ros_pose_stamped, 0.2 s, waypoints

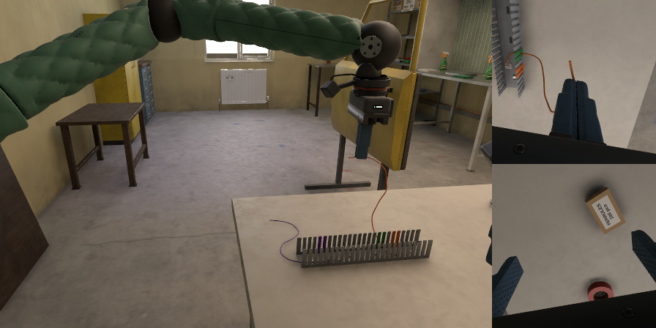R 851 -239 1037, 0 0 -100, 0 100 0, 110. L 892 175 1031, 0 0 -100, 23 97 0, 0. Camera 521 -418 1256, 19 91 -35, 98 -21 0
right_pose: {position: {x: 0.8508, y: -0.2390, z: 1.0369}, orientation: {x: 0.000, y: -1.000, z: 0.001, w: 0.001}}
right_gripper: {position: 0.1100}
left_pose: {position: {x: 0.8922, y: 0.1752, z: 1.0313}, orientation: {x: -0.118, y: -0.993, z: -0.002, w: 0.002}}
left_gripper: {position: 0.0000}

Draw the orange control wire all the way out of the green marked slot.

right_pose: {position: {x: 0.8507, y: -0.2388, z: 1.0371}, orientation: {x: 0.000, y: -1.000, z: 0.001, w: 0.001}}
left_pose: {position: {x: 0.8728, y: 0.1388, z: 1.0667}, orientation: {x: -0.083, y: -0.997, z: -0.003, w: 0.002}}
